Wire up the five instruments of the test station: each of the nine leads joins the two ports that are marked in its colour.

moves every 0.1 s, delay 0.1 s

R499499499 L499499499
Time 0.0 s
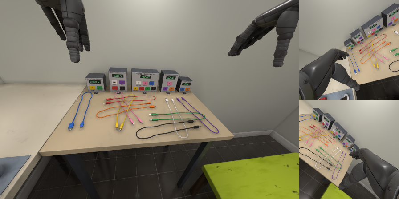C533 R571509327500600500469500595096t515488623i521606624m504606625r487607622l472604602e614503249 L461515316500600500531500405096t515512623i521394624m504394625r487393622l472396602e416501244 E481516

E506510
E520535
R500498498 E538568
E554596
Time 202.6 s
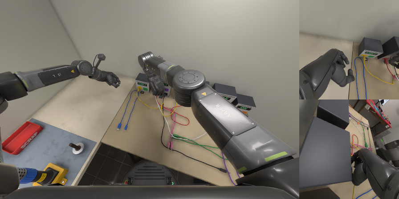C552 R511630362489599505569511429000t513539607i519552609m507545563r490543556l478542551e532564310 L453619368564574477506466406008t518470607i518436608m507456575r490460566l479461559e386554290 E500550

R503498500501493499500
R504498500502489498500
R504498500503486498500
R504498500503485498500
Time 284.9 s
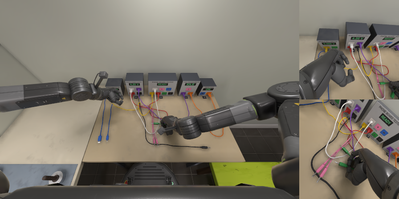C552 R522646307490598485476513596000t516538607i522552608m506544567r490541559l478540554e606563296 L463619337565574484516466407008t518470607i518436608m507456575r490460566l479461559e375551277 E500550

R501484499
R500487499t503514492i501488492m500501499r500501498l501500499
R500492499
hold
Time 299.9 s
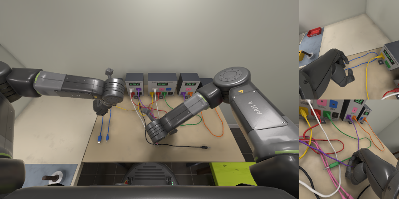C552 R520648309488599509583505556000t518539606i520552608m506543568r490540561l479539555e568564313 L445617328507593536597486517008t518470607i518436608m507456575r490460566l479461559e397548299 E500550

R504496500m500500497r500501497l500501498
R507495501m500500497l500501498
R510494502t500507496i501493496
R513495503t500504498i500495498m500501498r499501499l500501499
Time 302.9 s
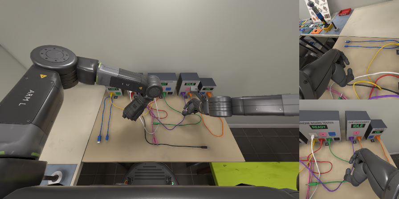C552 R546625328447585497539527588008t517531606i518564608m507544574r490540566l478539560e625545274 L478626323489596525572490568004t518467607i518439608m506456574r490460566l479461560e434548314 E500550

R515487520499489511500e507498488 L530508495498484498500
R511490515499492507500e503500495 L534509494497483498500
R506494508499495504500e501501498 L537509494497482498500e526523498
L538509494498481497500e523530496
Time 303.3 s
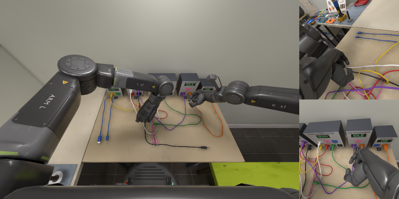C552 R553620336436575486519534592008t517531606i518564608m507544574r490540566l478539560e629545267 L491631320486597518553492584005t518467607i518439608m506456574r490460566l479461560e446555314 E500550

L536509493499481497500e521534494
L536509493499481497500e522532492
L534509493498482497500e523524492
L530507495499484497500
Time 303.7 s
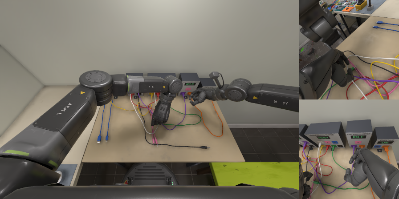C552 R554619337435574484516534592008t517531606i518564608m507544574r490540566l478539560e629545267 L508634318485598511527493596005t517467607i518439608m506456574r490460566l479461560e455568312 E500550

L524505496499488498500
L516504497500492498500
L508502497500495499500
hold
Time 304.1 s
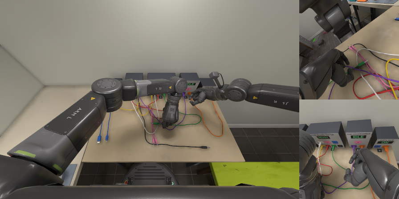C552 R553619337435574484516534592008t517531606i518564608m507544574r490540566l478539560e628545267 L518637316486599506509495599005t517467607i518439608m506456574r490460566l479461560e462572309 E500550

L500499499
hold
hold
hold
hold
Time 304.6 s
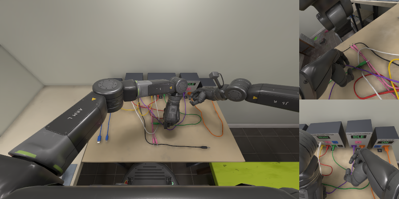C552 R553619337435574484516534592008t517531606i518564608m507544574r490540566l478539560e628545267 L519637316486599506507495600005t517467607i518439608m506456574r490460566l479461560e463572309 E500550

R498498499 L498499499
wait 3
Lt500498499i500501499
Lt501494498i501505498m500500498r500500498l500500498
Lt500498499i500502499m500500499r500500499l501500500
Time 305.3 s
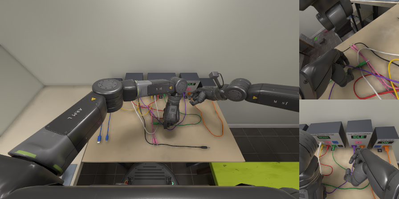C552 R553619337435574484516534592008t517531606i518564608m507544574r490540566l478539560e628544267 L519637316486599506507495600003t518466606i518439607m506456574r490460566l479461560e463572309 E500550

L498500499t501495497i501505498m500500498r500500498l500500498
L495503499t500502501i500498501m500500501r500500501l500500501
L491506499
L486511499t499503502
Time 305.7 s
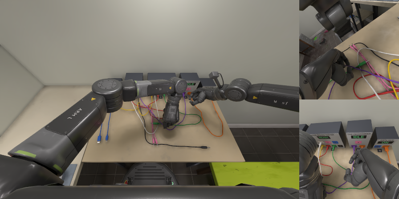C552 R553619337435574484517534592008t517531606i518564608m507544574r490540566l478539560e628545267 L518638316486599506507495600000t518463604i519443606m507457573r490460565l479461558e462573309 E500550

L484515499e487513499
L488516499e492518496
L494515499
L498511499
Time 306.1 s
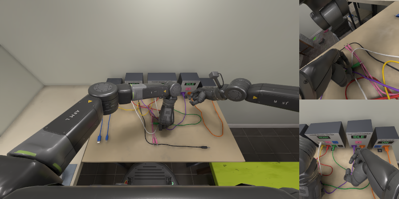C552 R553619337435574484517534592008t517531606i518564608m507544574r490540566l478539560e629544267 L513645316486599506507495600002t517465606i519440607m507457574r490460566l478461560e457579308 E500550

L499506499
L500503498
L500502498500501499500
Lt500501501
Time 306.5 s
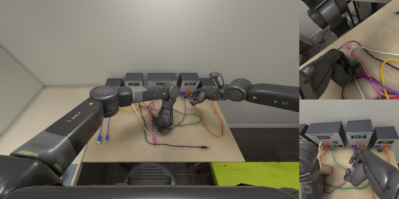C552 R553619337435574484517534592008t517531606i518564608m507544574r490540566l478539560e628545267 L513647316486599506507495600002t518465606i519440607m507457574r490460566l478461560e458580308 E500550

Lt499501501i499500501
hold
Lt499496501i500504501
Li500505500
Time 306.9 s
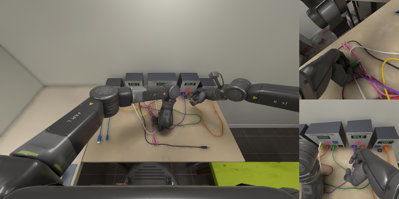C552 R553619337435574484517534592008t517531606i518564608m507544574r490540566l478539560e628545267 L513647316487599506507495600002t518466606i518440608m507457574r490460566l478461560e458580308 E500550

Lt499501501i501506500
Li501506499
Lt499502500i501506499
Li501506498
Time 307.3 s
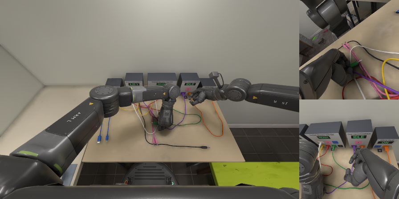C552 R553619337435574484517534592008t517531606i518564608m507544574r490540566l478539560e628545267 L513647316487599506507495600000t518466606i519445609m507457574r490460566l478461560e458579308 E500550

Li501505498
L499501499t500497499
Lt500491497i501507495m500500497r500500498l500500498
Lt501486494i502511492r500500497l501500497
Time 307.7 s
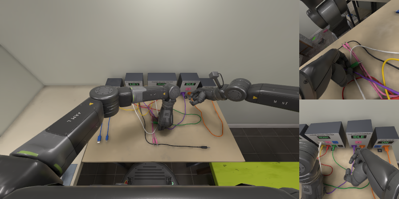C552 R553619337435574484517534592008t517531606i518564608m507544574r490540566l478539560e628545267 L513647316487599506507495600000t518466605i519449608m507457574r490460566l478461560e457580308 E500550

Lt501485493i503512491m500500497
Lt501487494i503511493m500500497r500500497l501499497
Li502510494m500500497r500500497
Lm500500497r500500497l500500498
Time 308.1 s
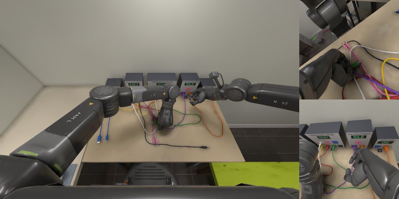C552 R553619337435574484516534592008t517531606i518564608m507544574r490540566l478539560e628545267 L513647316487599506507495600000t518464605i519450607m507456570r490460562l479460556e457579308 E500550

L499499498t501487494i503511493m500500497r500500497l500500498
L499497498
L499492499t501485492i503512491m500500497r500499498l500499498
L499485500
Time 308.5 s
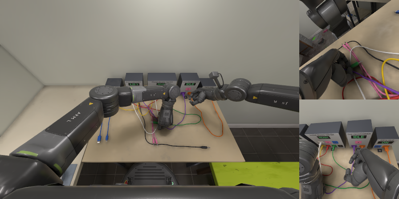C552 R553619337435574484516534592008t517531606i518564608m507544574r490540566l478539560e628545267 L513647316487599506508495600000t518464606i519450608m507456566r491460559l479460553e457579308 E500550

L499483501t500489495i502510494m500499497r499499498l500499498
L499485501t500493497i501507496
L499490500r499499499l500499499
Lt500492496
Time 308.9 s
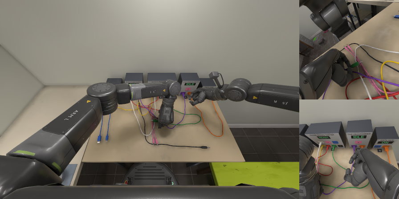C552 R553619337435574484517534592008t517531606i518564608m507544574r490540566l478539560e628545267 L513641316487599506508495600000t518464607i521450608m507455563r490459557l478459551e456577309 E500550

Li497506496r500498499
hold
hold
L496496499t502495498i496503498
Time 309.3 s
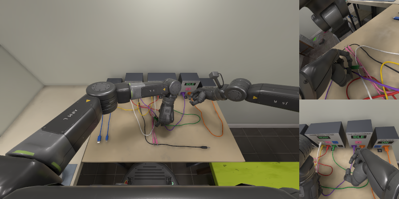C552 R553619337435574484517534592008t517531606i518564608m507544574r490540566l478539560e628545267 L513640316487599506508495600000t516464607i524451608m507455563r490457556l478458551e456576309 E500550

L491493500m500500502r500501502l501501501
L483487501500501500500
L477483502t502494497i500506496m500500502l500501502
L473482503500502500500
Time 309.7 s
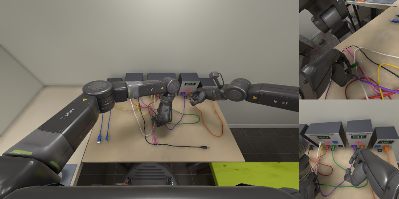C552 R553619337435574484516534592008t517531606i518564608m507544574r490540566l478539560e628545267 L508637317487599506508495600000t517464607i519450608m507455564r490458558l479459552e449574311 E500550

L470483503500503500500t502492496i502507495l500499500
L469484503500504500500m500500499r500499499
L468486504500504501500t502491495i502508494l500499499e475482503
L468488505500504501500m500500498r500499498l500500499e476481502
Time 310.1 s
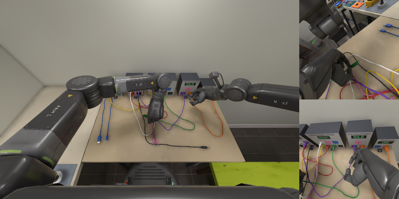C552 R553619337435574484516534592008t517531606i518564608m507544574r490540566l478539560e629545267 L496630318487599507513495599000t517464607i519450608m507455564r490458558l478458552e438569312 E500550

L467490505500504500500t501490495e475486500
L466493505499505500500i502509494e476489499
L466494506500506500500e478483499
L467495506500507500500i502509493e480480499
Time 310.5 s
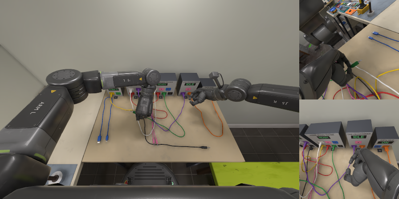C552 R553619337435574484517534592008t517531606i518564608m507544574r490540566l478539560e629545267 L483627321488599508520495598000t517464607i519450609m507455563r490457556l478459551e427562312 E500550

L467496506500507500500i502510493e481479498
L467499506500507500500t502489495l500500499e482485497
L469499506500507500500t502489494
L476500504500506500500i502511492
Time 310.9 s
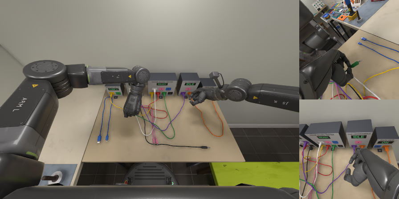C552 R553619337435574484516534592008t517531606i518564608m507544574r490540566l478539560e629545267 L469626324489599509530494595000t517464607i520450609m507455563r490457556l478459551e419555311 E500550

L485499502t502488494
L493499500500501501500
hold
hold
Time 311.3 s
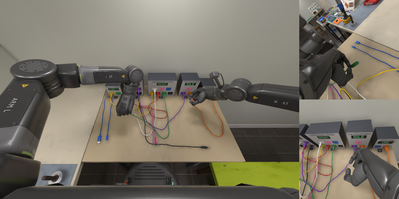C552 R554619337435574484517534592008t517531606i518564608m507544574r490540566l478539560e629545266 L464626325489599509534495594000t517463607i519450609m507455563r490457556l478459551e417555310 E500550

Lt502488493
L497500500500501500500t502487493i503512491
L491500501500503500500
L483500504500506499500e493491498
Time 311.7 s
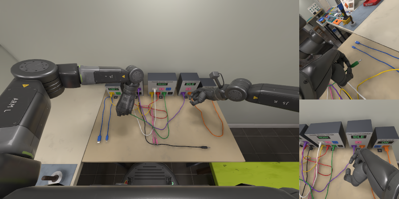C552 R554619337435574484517534592008t517531606i518564608m507544574r490540566l478539560e629545266 L463626325489599510535495594000t517463607i519449609m507455563r490457556l478459551e416555310 E500550

L469499508500512499500e486484495
L458499512500517499500t502486492i503513490e480485492
L453501515500521499500
L456502515499524498500
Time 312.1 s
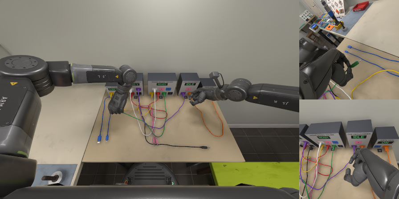C552 R553619337435574484516534592008t517531606i518564608m507544574r490540566l478539560e629545267 L452626329491599511549495587000t517463607i519449609m507455563r490457556l478459551e411550308 E500550

L466502514499525498500t502485491i503514489
L477503513500525499500
L485504512500525499500
L489503511499525499500
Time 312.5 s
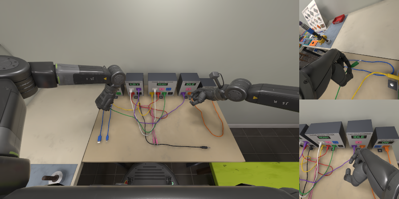C552 R554619337435574484517534592008t517531606i518564608m507544574r490540566l478539560e629545267 L438628335498599512576494565000t517463607i519449609m507455563r490457556l478459551e403549304 E500550

L496503508499525498500
L504503504499525498500
L511503501498525499500
L515503499498525500500
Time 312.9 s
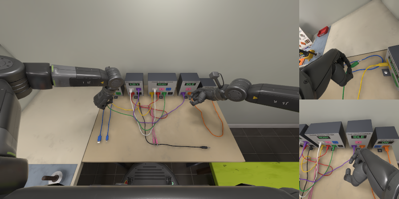C552 R554619337435574484517534592008t517531606i518564608m507544574r490540566l478539560e629545267 L437630339505599510594492533000t517463607i519449609m507455563r490457556l478459551e401548303 E500550

L515503499499523500500
L513502498499519499500
L509501498499513499500
L505500499499508500500
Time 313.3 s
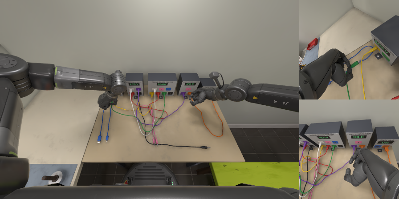C552 R554619337435574484517534592008t517531606i518564608m507544574r490540566l478539560e629545267 L443631339508600504600492499000t517463607i519449609m507455563r490457556l478459551e403547304 E500550

L502500499500504500500
hold
hold
L499503504498499500500
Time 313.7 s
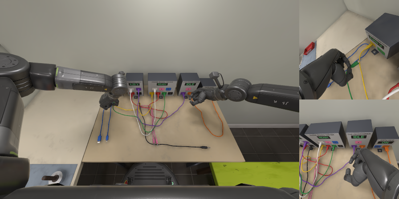C552 R554619337435574484517534592008t517531606i518564608m507544574r490540566l478539560e629545267 L444631339508600504600492494000t517463607i519449609m507455563r490457556l478459551e404547304 E500550

L499507510496498500500
L500513517494497501500
L501516522493496501500
L500516523493496500500
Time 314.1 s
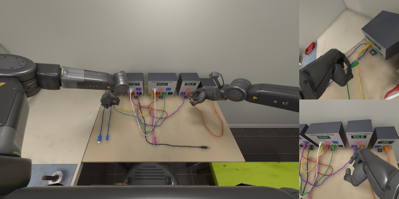C552 R554619337435574484517534592008t517531606i518564608m507544574r490540566l478539560e629545267 L444636344507600497600493498000t517463607i519449609m507455563r490457556l478459551e410551307 E500550

L499514522495497500500
L499509516497498500500
L500504511
hold
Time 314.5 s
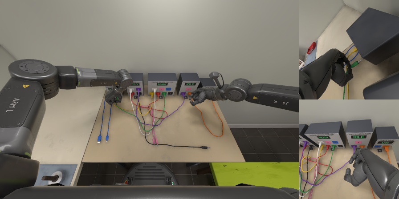C552 R554619337435574484517534592008t517531606i518564608m507544574r490540566l478539560e629545266 L444641352507599490600493502000t517463607i519449609m507455563r490457556l478459551e416556309 E500550

L499499501
hold
hold
L499499502
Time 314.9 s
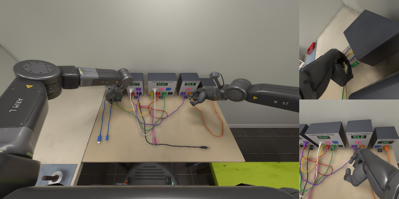C552 R554619337435574484517534592008t517531606i518564608m507544574r490540566l478539560e629545266 L445641353507599490600493502000t517463607i519449609m507455563r490457556l478459551e416556310 E500550

L499499505
L500499505
L500499504
L499498504
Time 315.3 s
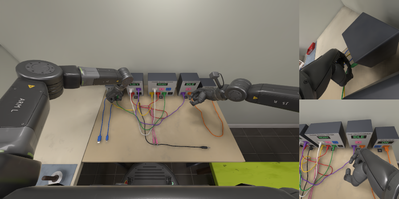C552 R554619337435574484517534592008t517531606i518564608m507544574r490540566l478539560e629545266 L445641355507599491600493502000t517463607i519449609m507455563r490457556l478459551e417556310 E500550

L499498503
L499498503500499500500
L499498503
L499498502500500500500
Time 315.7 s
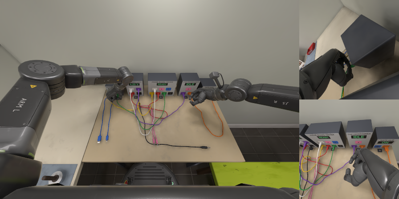C552 R554619337435574484517534592008t517531606i518564608m507544574r490540566l478539560e629545267 L445641356507599490600493503000t517463607i519449609m507455563r490457556l478459551e419556311 E500550

hold
hold
L499498504502500500500
L499497506503500500500
L499497507504500500500
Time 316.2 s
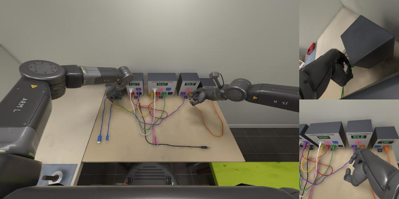C552 R554619337435574484517534592008t517531606i518564608m507544574r490540566l478539560e629545267 L445641357507599490600493503000t516463607i519449609m507455563r490457556l478459551e419556311 E500550

L499498506504500500500
L498498507505500500500
L498497509505500500500
L499497510505500500500
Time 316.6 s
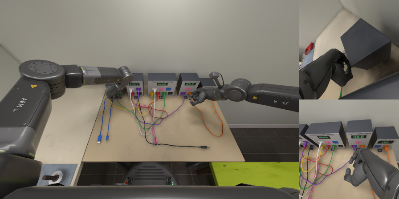C552 R554619337435574484517534592008t517531606i518564608m507544574r490540566l478539560e629545267 L445640359507600496600493502000t515463606i519449609m507455563r490457556l478459551e418556311 E500550

L499498511505499500500
L499498512505499500500
L499499511504500500500
hold
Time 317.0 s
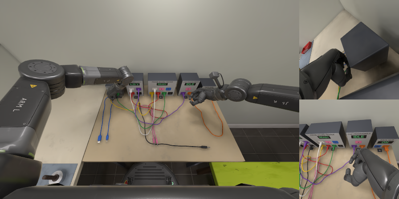C552 R554619337435574484517534592008t517531606i518564608m507544574r490540566l478539560e629545267 L445640361507600501600493503000t513463606i519449609m507455563r490457556l478459551e419556311 E500550

L498499509502500500500
L498500505
L498499501
hold
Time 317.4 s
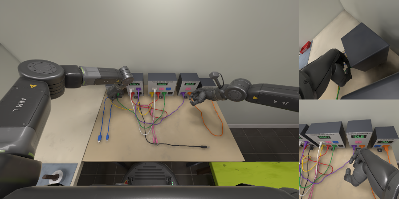C552 R554619337435574484517534592008t517531606i518564608m507544574r490540566l478539560e629545268 L445640361506600504600494503000t513463606i519449609m507455563r490457556l478459551e418556311 E500550

L499499501
hold
hold
L499499504
L498499507
